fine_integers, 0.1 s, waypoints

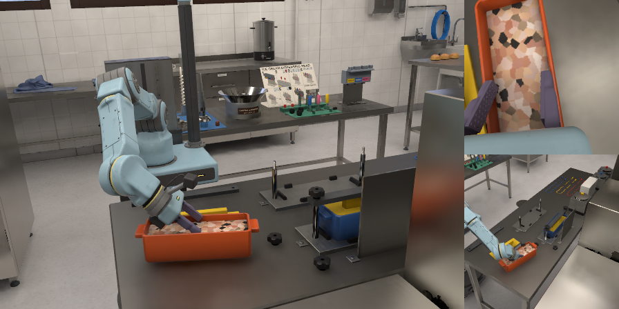R 754 -6 90, 22 69 -69, 96 -29 1, 59. Base. Camera 1532 -162 533, -90 29 -33, 32 95 -4
75375,-644,8992,-20284,-15138,-8747,5853,0,0,0

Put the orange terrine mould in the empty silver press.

72603,4623,12315,-20310,-15018,-8541,7200,0,-1,-1
